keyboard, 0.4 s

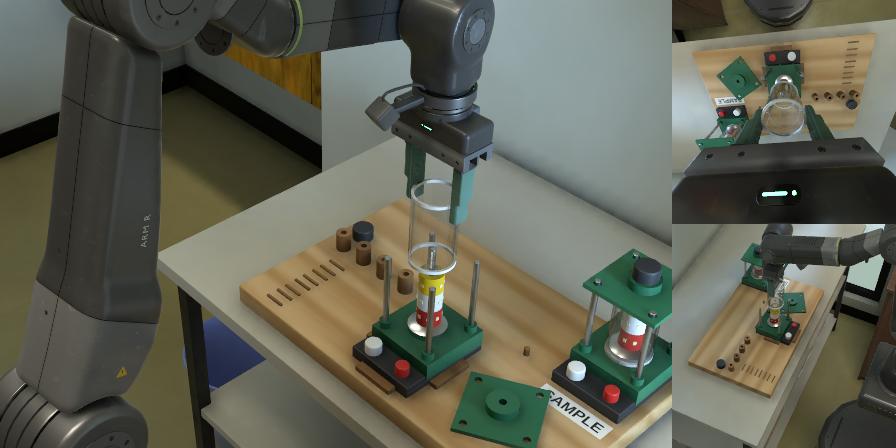R 116 684 975, 0 100 0, -67 0 75, 58. Base. Camera 946, 0 59 80, 100 0 0

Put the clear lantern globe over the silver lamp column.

> d1 f46 x4
